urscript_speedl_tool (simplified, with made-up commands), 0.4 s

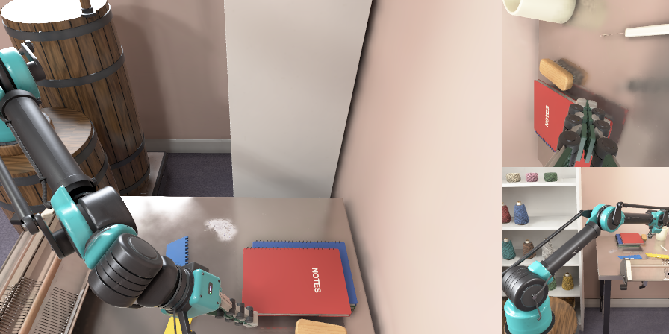R -6 632 297, 64 76 9, -77 64 8, 0. Camera 715, 0 67 74, 100 0 0

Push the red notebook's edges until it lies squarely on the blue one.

speedl(in_tool([-0.005, -0.024, 0.118, 0.00, 0.00, 0.00]), a=5)
rq_move(254)
